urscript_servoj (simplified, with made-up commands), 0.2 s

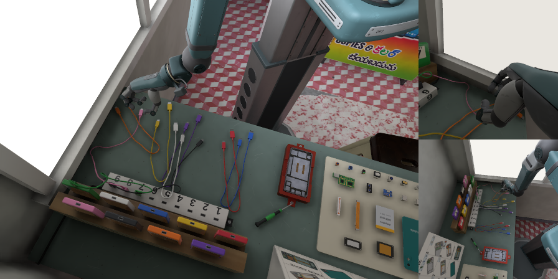R joints 98 69 103 -45 36, 10 -589 929, 30 -39 -87, -59 -80 15, 12, tips 17 28 106, 18 67 108, 6 43 74. Torso joints 863. Base. Camera 456 -595 1599, -39 22 -89, 36 93 7
servoj([1.7092, 1.2086, 1.8004, -0.7917, 0.6292])
rq_move(222)
set_thumb([0.017, 0.028, 0.106])
set_index([0.018, 0.067, 0.108])
set_middle([0.006, 0.043, 0.074])
set_torso([0.863])
set_base([0.000, 0.000, 0.0000])

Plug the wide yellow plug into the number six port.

servoj([1.7499, 1.2358, 1.8342, -0.7999, 0.4656])
rq_move(221)
set_thumb([0.017, 0.027, 0.106])
set_index([0.017, 0.066, 0.108])
set_base([0.000, 0.000, 0.0002])
